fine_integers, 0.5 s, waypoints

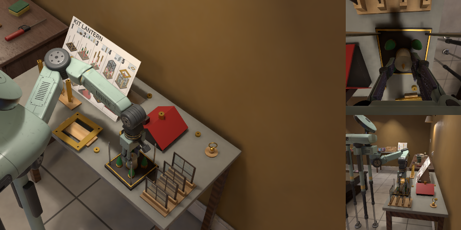R 526 -233 76, 0 1 -100, -98 19 0, 38. Base. Camera -303 -812 1504, 59 30 -75, 54 -84 8
52613,-23263,7577,-19909,24235,90,3833,0,0,0

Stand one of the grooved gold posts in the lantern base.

52614,-23263,7577,-19914,24241,78,5049,0,-1,0
